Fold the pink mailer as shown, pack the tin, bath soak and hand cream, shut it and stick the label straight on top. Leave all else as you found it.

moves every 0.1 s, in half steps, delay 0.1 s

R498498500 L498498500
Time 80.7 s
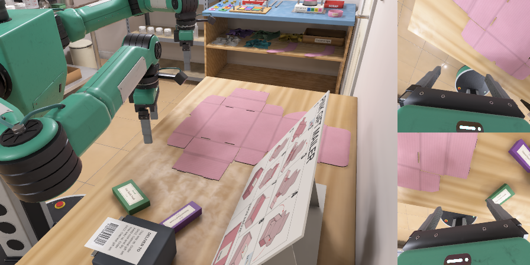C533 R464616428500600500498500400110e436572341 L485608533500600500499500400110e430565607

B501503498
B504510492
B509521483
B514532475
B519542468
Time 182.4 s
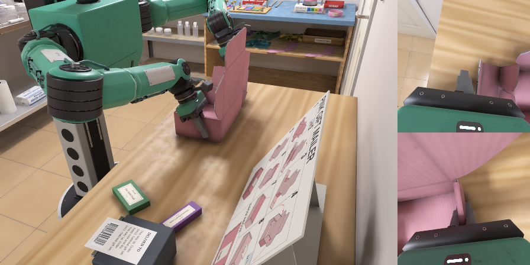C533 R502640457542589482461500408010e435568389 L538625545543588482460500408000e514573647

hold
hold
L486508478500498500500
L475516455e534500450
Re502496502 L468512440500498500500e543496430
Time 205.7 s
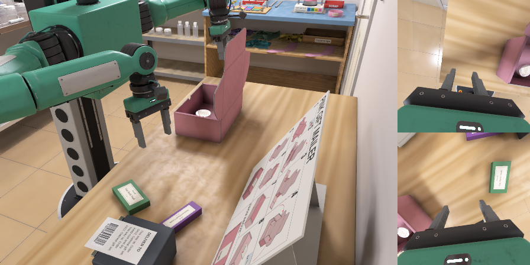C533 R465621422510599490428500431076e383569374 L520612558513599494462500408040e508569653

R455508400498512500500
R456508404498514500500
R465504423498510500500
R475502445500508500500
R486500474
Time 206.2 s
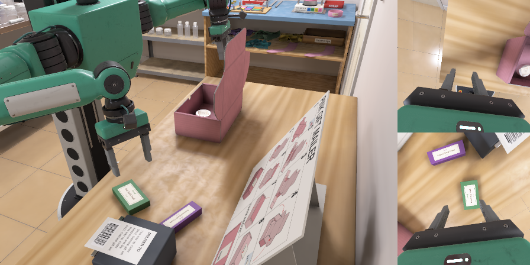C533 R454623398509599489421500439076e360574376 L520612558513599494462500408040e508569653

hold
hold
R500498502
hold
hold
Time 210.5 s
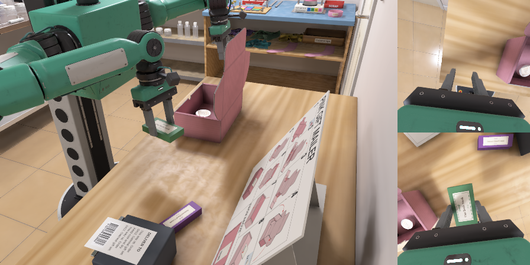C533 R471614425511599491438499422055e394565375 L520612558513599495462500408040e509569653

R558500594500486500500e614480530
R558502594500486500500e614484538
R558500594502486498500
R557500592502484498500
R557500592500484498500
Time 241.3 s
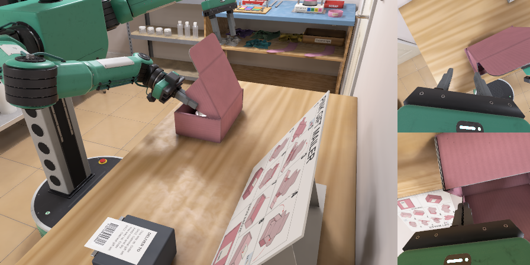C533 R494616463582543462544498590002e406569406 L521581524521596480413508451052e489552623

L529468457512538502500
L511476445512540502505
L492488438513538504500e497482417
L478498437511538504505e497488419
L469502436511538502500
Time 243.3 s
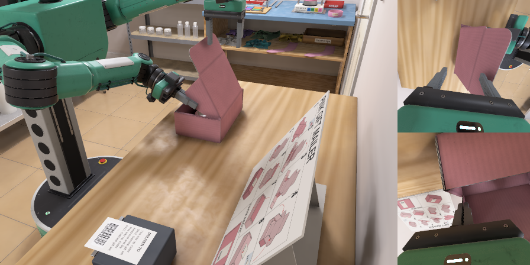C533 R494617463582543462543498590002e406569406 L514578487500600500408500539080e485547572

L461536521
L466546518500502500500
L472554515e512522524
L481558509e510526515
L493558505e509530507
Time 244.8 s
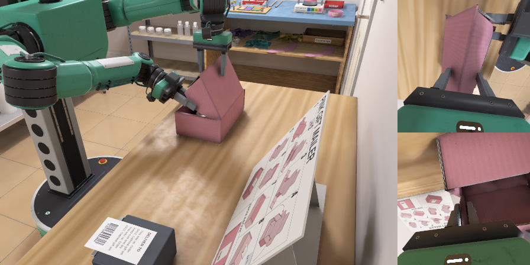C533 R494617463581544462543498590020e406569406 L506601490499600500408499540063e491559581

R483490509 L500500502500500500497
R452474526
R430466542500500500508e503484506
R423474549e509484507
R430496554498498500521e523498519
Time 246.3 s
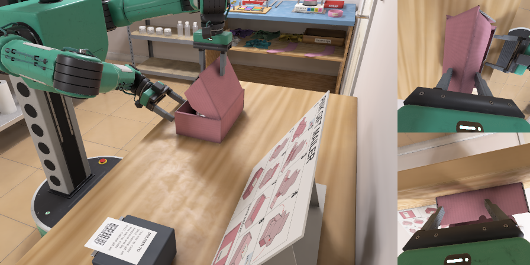C533 R479635488582545464540500592101e424572424 L506601490500600500408500540055e491559581

R504498497e495504493
Re498500498
hold
hold
L491512506493500485500
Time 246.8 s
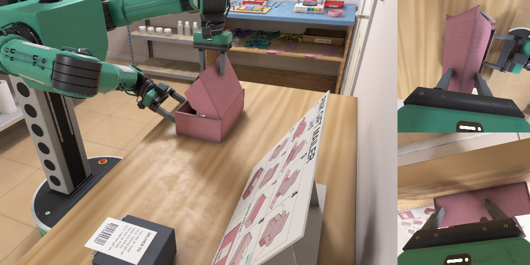C533 R482635486582545464540500592101e424572423 L506601490500600500408500540055e491559581

L483522509487502472500
R498498502 L478528512484502464497
L478530512484500464509e506500539
L477532510484500464500e503496534
L479534509487500468509
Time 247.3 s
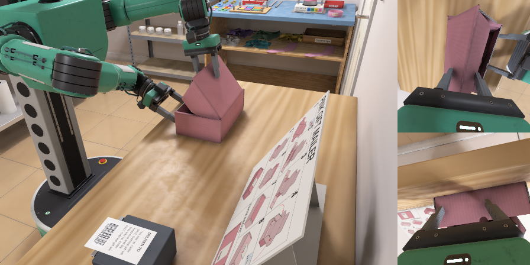C533 R482635487582545465540500592101e424572423 L503606492522597490411524539054e492558590

L485536507493500485500
L490538504501500504508
L496542503506500511500
L496540503506500511494
L491530506509500517500
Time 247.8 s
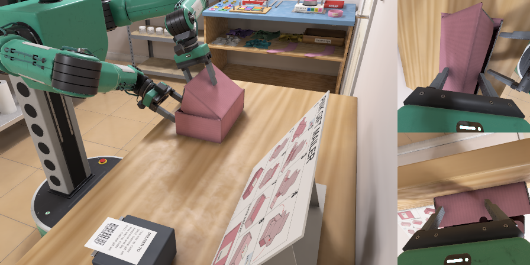C533 R482635487582545464540500592101e424572423 L499615493532594486415535538072e493561593

L483522509512500526494
L481516509515500532500
L479514507516500534494
L477514510513500530500
L474520512512500526494e500516488
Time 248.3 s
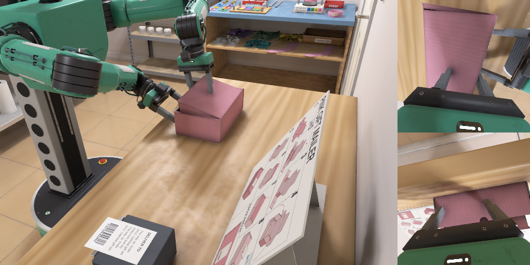C533 R482635487582545464540500592101e424572423 L497620495515599493410517540060e494566590

L481522509509500519500
L488520504506500511497
L494512503
hold
hold
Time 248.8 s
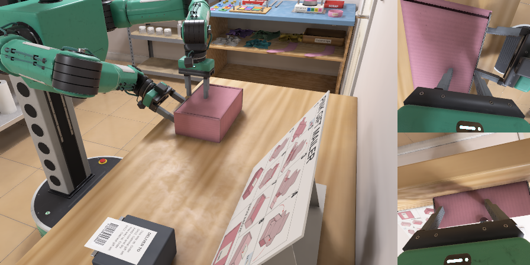C533 R482635487582545464540500592101e424572423 L493624496500600500409500540052e494568589

R485482494495494507494 L501474504
R474464488488488514500 L507446507
R468444477483484521500 L522430511500502500497
R471436468480482526494 L537438518500506500494
R474432464478482528500e442410469 L565450526500510500500
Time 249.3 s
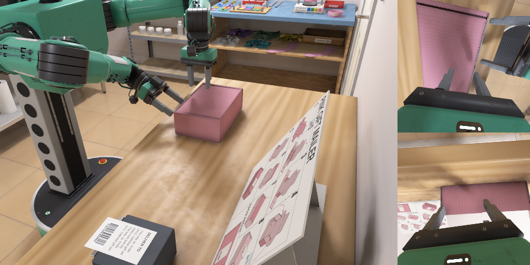C533 R477627483579552467531512594088e420564419 L496614498500600500409500542046e493565590

R476434461478480526494e434412470 L588460530500514500497
R470444454476478524500 L599464535500516500500
R462460443475478518494 L599466537500516500496e499486506
R455482432474476512500 L597466535500514498500
R449496421473474508494e395490442 L599464535500514498497
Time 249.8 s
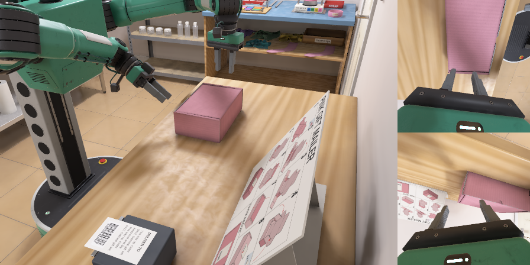C533 R469614471574560469509537593077e402544410 L520604506499600500415499553039e493561594

R448504415471472507500e383508438 L595466533500516498500
R446504418470472505494e367542428 L586468531500514498500
R446504420472472504500e351580429 L552480520500508498500
R448504417472472504494e334598438
R450504415470472505500e327600459 L498498500
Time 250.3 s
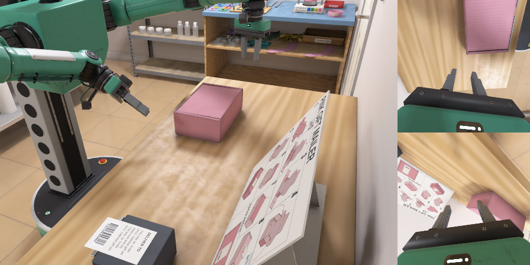C533 R456615449578557474484559580058e369551392 L540598513500600500421500561036e493558592

R448504415470472505494e323594482
R446502420470472505500 L500498502500500500500
R446502420470472505494
R446504420470470505500 L498500502
R448504419470472505494
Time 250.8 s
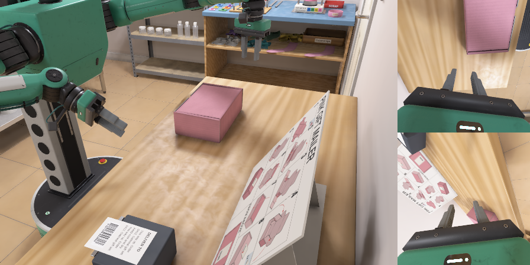C533 R443617427581555479464575555047e324573389 L540597513500600500421500562036e493558592

R454504428472476503500
R462502441476480504494
R476500465486488502500
R490498487494494501496
hold
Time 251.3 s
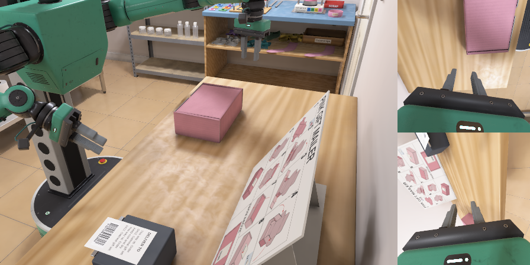C533 R434618412583553484454582534030e298585399 L539598513500600500421500561036e493558592

hold
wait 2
R501496504 L499498504
R501496506
L499498504
L499498504
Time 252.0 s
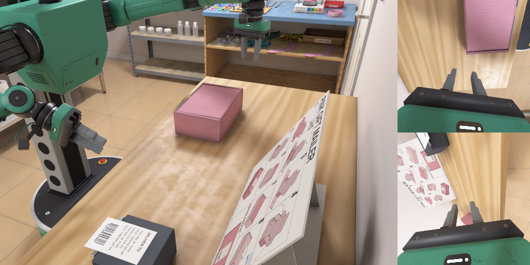C533 R434618412583553484454582534031e298585399 L539598513500600500421500562036e493558592

R498498502
hold
B500497501
B500490504
B499479509
B498468514
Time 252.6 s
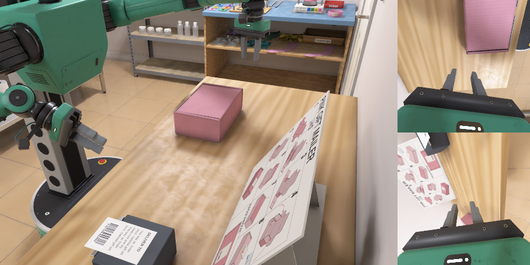C533 R434618412583553484453582533031e298585397 L539598513500600500421500561036e492558591

B498457518
R495500497 B499448521
B499440524
B498436526
B498432528
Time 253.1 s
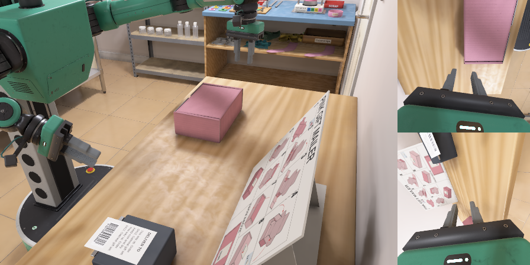C533 R434618399584553489452582530031e299585373 L533598505500600500418500557036e480558579

B498430529
B499430529
B499433528
B499438525
B498444523
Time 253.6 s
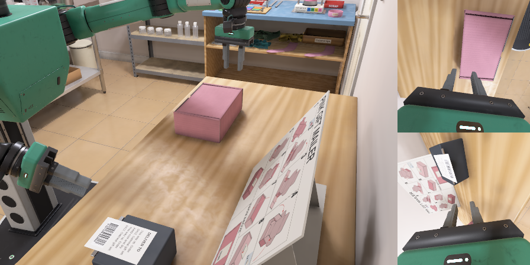C533 R435618372585553499449582525031e304585335 L522598489500600500412500547036e462558559

L497498507500500500500 B498451520
B498460516
B499471512
B500483507
hold
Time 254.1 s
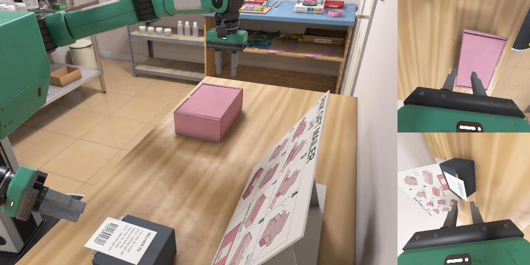C533 R437618356584553504447582522031e309584311 L516597479500600500409500541036e452558545

hold
L498498502
hold
hold
hold
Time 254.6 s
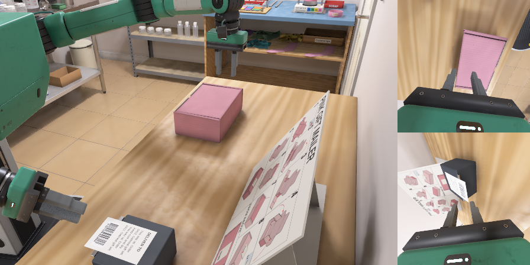C533 R438618356584553505447582521031e310585309 L516598479500600500409500541036e452558544

hold
hold
R510510496 L501500504
R517520491500498500500 L503500506500498500500
R515516493
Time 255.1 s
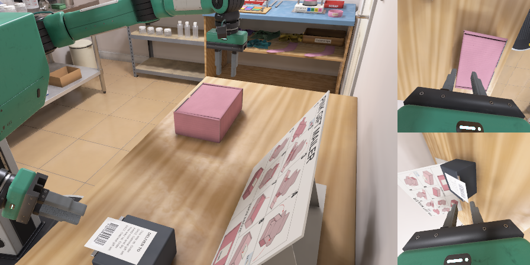C533 R439619355585553505447582521031e310584309 L516598478500600500409500541036e452558544

hold
R498498502
hold
hold
R510510496500502500500
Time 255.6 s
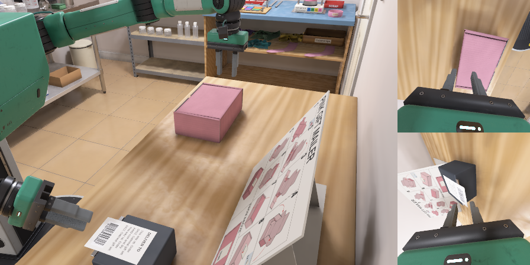C533 R441621354584553505447582521031e312583309 L517598479500600500408500540036e452558544

R519520493
R523520492
R517508495500500500494
R513490496
R510480496
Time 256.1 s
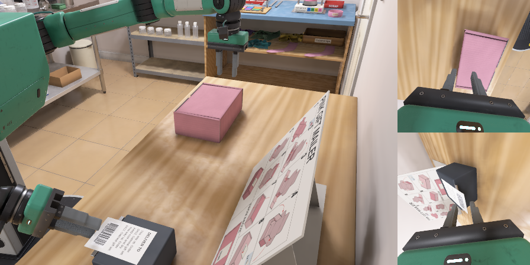C533 R445625352584554505447582521031e317582308 L517598479500600500408500540036e452558544

R506482499
hold
hold
R498498500500500500476
L498498502
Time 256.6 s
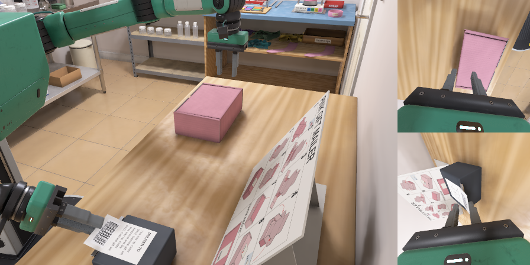C533 R447623352584554505447582522025e318581307 L517598479500600500408500540036e452558544

hold
hold
hold
hold
R496486503
R496468503
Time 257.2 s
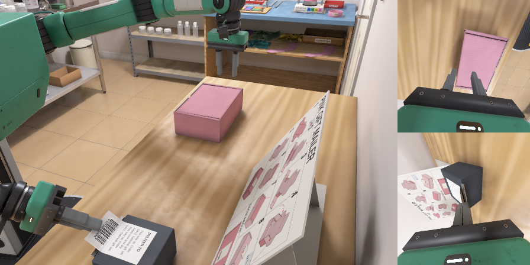C533 R447622351585553505447582521000e318581307 L517598479500600500408500540036e452558544

R493448505
R489434506
R493414505
R499402508
R511418531
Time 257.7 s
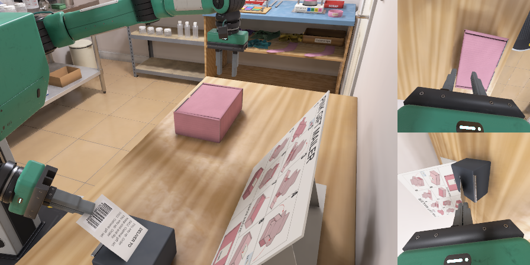C533 R445609352584554505447582522000e316581308 L517598479500600500408500540036e452558544

R523448557498502500500
R535476581
R540490599e617444495
R541498605e624434504
R541498603
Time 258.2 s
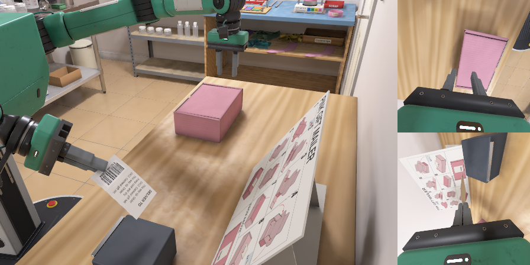C533 R452597367584554504447582522000e335572306 L517598479500600500408500540036e452558543

R541498605
R541500605
R541498605e635456547
R541498603e631460558
R541498605e626464565
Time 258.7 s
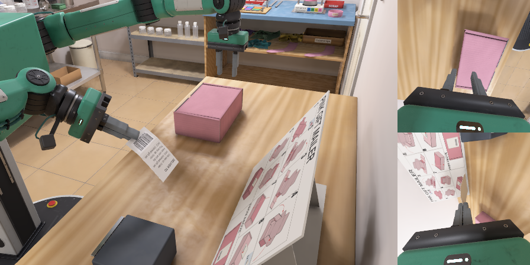C533 R463597393584554503447582522000e368558313 L517598479500600500408500540036e452558543

R541500603e619474574
R541498603e610474577
R543496602e603480583
R541498603e595484588
R541500603500502500500e590492591
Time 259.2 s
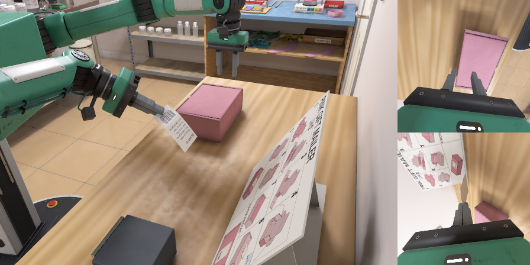C533 R475597420584554503447582522000e398550333 L517598479500600500408500540036e452558544

R541498601e580492592
R541498603e574498595
R541498601e564498593
R541498603e558504598
R541498601e552508597
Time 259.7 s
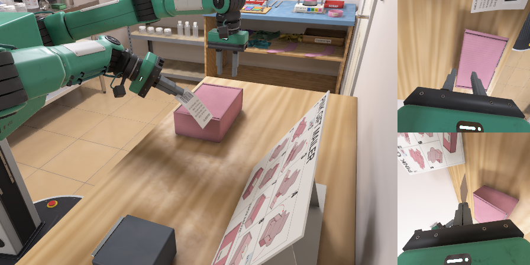C533 R486597447584554502447582522000e418548358 L517598479500600500408500540036e452558544

R541498601e546510598
R543498600e541510601
R541498601e535514602
R537498593e528516595
R534498582e520514584
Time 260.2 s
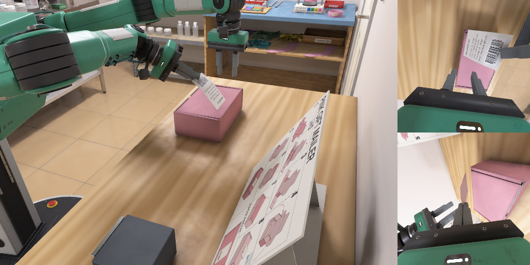C533 R497597473584554502447582522000e429549384 L517598479500600500408500540036e452558544

R520498547e510510551
R505498515502500500500e503504518
Re502506500
hold
hold
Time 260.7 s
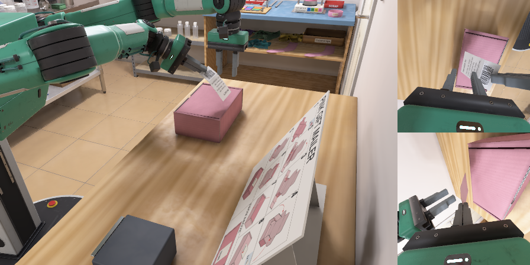C533 R502597485584554502447582523000e431551395 L517598479500600500408500540036e452558544

hold
hold
R497496496
R497496494
R497498494
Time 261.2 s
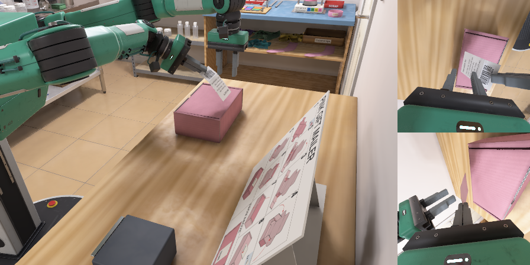C533 R502597485584554503447582523000e431551395 L517598479500600500408500540036e452558544

hold
hold
hold
R490518502
R483540505502498498500
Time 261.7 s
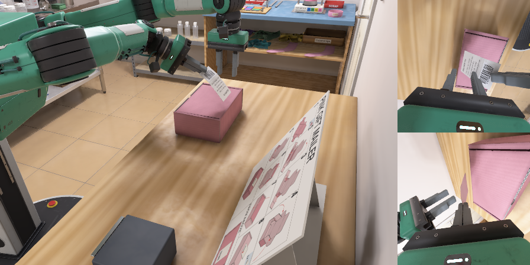C533 R502597484584554503447582523000e431551395 L517598479500600500408500540036e452558544

R477550508
R479544507 L496500499
R479542507 L490512500
R481540507 L484528503
R483536505 L477548506500500502500
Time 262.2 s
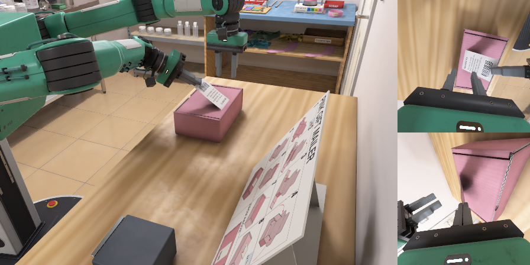C533 R497608486585553504448582523000e433557396 L516599479500600500408500540036e452559545

R487532504 L471560507
R488530504 L467566507500500502500
R488528502 L469564507501500504500e500532522
R492516501 L473560508e501528516
L479552507502500502500e500526512
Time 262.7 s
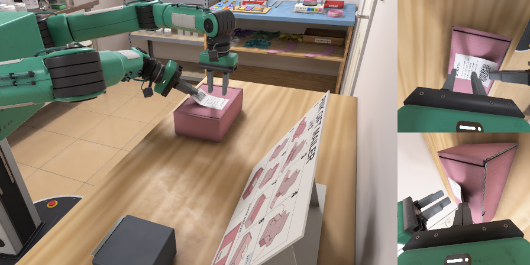C533 R494618487585553504448582523000e434562398 L509616481497600500408497540036e451567552

L487540504e501524504
R498498498 L494528499e501512496
Re500498502 L498514498e501508492
hold
hold
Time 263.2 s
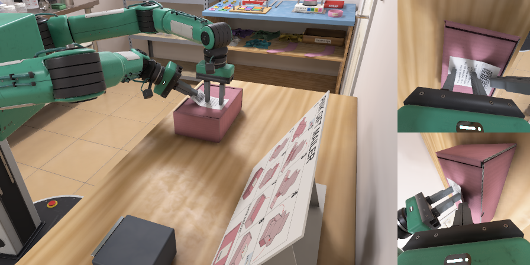C533 R494619487585553504448582523000e434562398 L507623482497600501408497540036e451570555

hold
R498496498500500500512
hold
hold
hold
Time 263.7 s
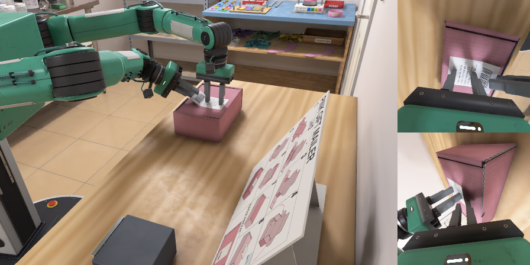C533 R494619487585553504448582523012e434562398 L507623482497600501408497540036e451571555

R492496499
R481488497
R467478497500500500504 L498502498
R455470495 L496482499
R447466496500500500508 L490464502
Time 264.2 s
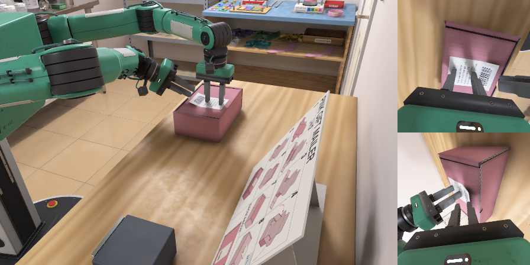C533 R491616487585553504448582523016e433560397 L507623482497600501408497540036e451571555

R439460496 L477468508
R433456497500500500511 L466488514
R433456497 L471516511
R437460496500502500505 L487530504
R449468496 L496530499
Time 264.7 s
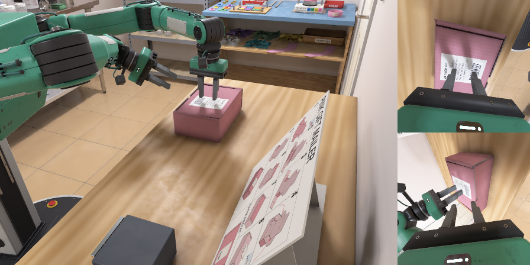C533 R474605487585553504448582523040e432553395 L502621484497600501408497540036e450569559

R465478498 L500516498497500496500
R482488499 L500506498494500487500
R492496499 L498504498491502479500e491500530
L494488501
L487474504500500502500
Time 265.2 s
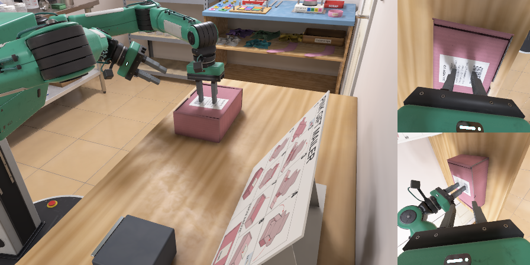C533 R467602486585553503448582523040e431550396 L502624484506600497409506540036e448571564

L477476508506500513500
R497498496 L467492511508500515500
L475514510506500511500
L488526504501500504500
L496522499496500490500
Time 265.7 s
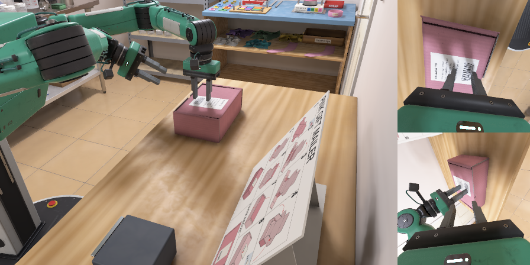C533 R467602486585553503448582523040e431550395 L497622487499600501408499540036e448570565

L498508498491500479500
L498506498493500483500
L498506498497500492500
L498508498
hold
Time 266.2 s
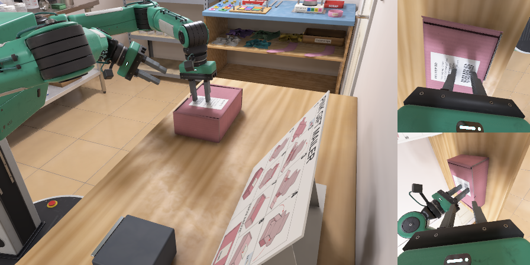C533 R467602486585553503448582523040e431550395 L497624487509600496409510540036e446572569

L498502500500500500506
L501464504500500502500e501480494
Re498494500 L503426516503500504506e498462498
L515406540503500504500e491458509
L523420567503500506505e487468520
